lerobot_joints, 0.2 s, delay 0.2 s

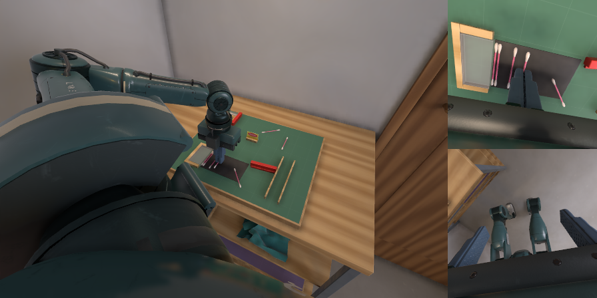R joints 108 36 -84 120 -69 96 -94, 338 -98 261, 0 0 -100, 0 -100 0, 110. L joints 100 99 -117 117 80 -75 50, 302 457 42, 0 0 -100, 50 -87 0, 1. Torso joints 367. Base. Head 58 43. Camera 73 70 501, 39 62 -68, 85 -53 0
{"right_j1.pos": 108.5, "right_j2.pos": 35.7, "right_j3.pos": -84.3, "right_j4.pos": 119.8, "right_j5.pos": -68.7, "right_j6.pos": 96.5, "right_j7.pos": -93.9, "right_grip.pos": 100, "left_j1.pos": 99.7, "left_j2.pos": 98.8, "left_j3.pos": -116.9, "left_j4.pos": 117.3, "left_j5.pos": 80.3, "left_j6.pos": -75.2, "left_j7.pos": 50.1, "left_grip.pos": 1, "t1.pos": 367.4, "forward.pos": 0.0, "left.pos": 0.0, "turn_left.pos": 0.0, "pan.pos": 57.9, "tilt.pos": 43.1}

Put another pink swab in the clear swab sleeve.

{"right_j1.pos": 108.5, "right_j2.pos": 35.7, "right_j3.pos": -84.3, "right_j4.pos": 119.8, "right_j5.pos": -68.7, "right_j6.pos": 96.5, "right_j7.pos": -93.9, "right_grip.pos": 100, "left_j1.pos": 98.5, "left_j2.pos": 99.5, "left_j3.pos": -117.6, "left_j4.pos": 116.4, "left_j5.pos": 79.7, "left_j6.pos": -73.3, "left_j7.pos": 48.6, "left_grip.pos": 0, "t1.pos": 367.4, "forward.pos": -0.2, "left.pos": 0.0, "turn_left.pos": 0.0, "pan.pos": 57.8, "tilt.pos": 43.1}
